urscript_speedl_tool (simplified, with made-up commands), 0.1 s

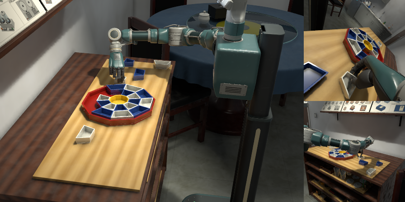R -136 901 1802, -1 100 0, 17 0 -98, 2, tips 15 37 124, 24 55 126, 6 55 125, -10 40 66, -21 39 59. Base. Camera 944, 1 49 87, 100 -3 0

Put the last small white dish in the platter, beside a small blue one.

speedl(in_tool([0.000, 0.000, 0.000, 0.00, 0.00, 0.00]), a=5)
rq_move(255)
set_thumb([0.000, 0.000, 0.000])
set_index([0.000, 0.000, 0.000])
set_middle([0.000, 0.000, 0.000])
set_ring([0.000, 0.000, 0.000])
set_little([0.000, 0.000, 0.000])
set_base([0.000, 0.000, 0.00])
